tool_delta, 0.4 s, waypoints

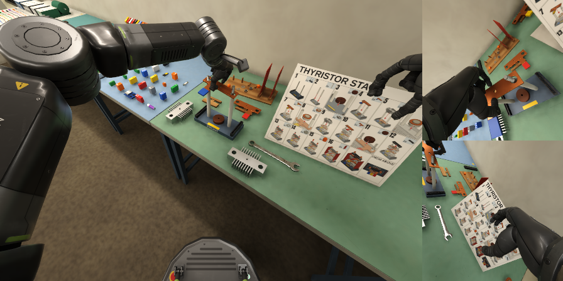R 402 246 304, 0 100 0, 0 0 100, 63, tips 15 8 125, 23 86 125, 7 86 125, -10 40 66, -21 39 60. L 28 365 540, -19 98 9, -56 -3 -83, 19, tips 16 -23 108, 17 -69 108, 6 -45 62, -10 -43 56, -22 -42 51. Base. Head 0 48. Camera 560, 0 79 61, 100 0 0

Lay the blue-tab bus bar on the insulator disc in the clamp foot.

R500500500500499499499t500500500i500499500m500499500r500501499l500500500 L501500508500500500485t502482492i503516493m500500500r499501500l501500500 B500500500 E501500
